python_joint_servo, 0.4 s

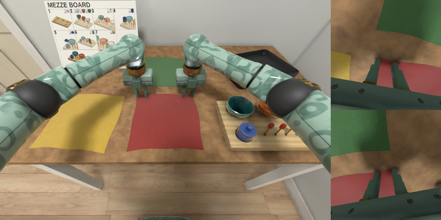R joints 88 13 -74 63 109 -115 83, 625 -98 13, 0 -1 -100, 2 -100 1, 27. L joints 88 15 -74 65 109 -115 85, 621 105 13, -1 0 -100, 1 -100 0, 27. Torso joints 214. Base. Head 0 52. Camera 197 0 440, 62 0 -78, 0 -100 0
right.servo_j([1.540, 0.235, -1.299, 1.093, 1.896, -1.999, 1.453])
right.gripper.move(0.027)
left.servo_j([1.530, 0.264, -1.287, 1.127, 1.909, -2.008, 1.488])
left.gripper.move(0.027)
torso.move(0.214)
base.move(0.000, 0.000, 0.000)
head.move(0.001, 0.901)

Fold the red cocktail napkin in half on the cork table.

right.servo_j([1.541, 0.218, -1.300, 1.076, 1.892, -1.995, 1.451])
right.gripper.move(0.022)
left.servo_j([1.528, 0.250, -1.286, 1.114, 1.901, -1.997, 1.484])
left.gripper.move(0.021)
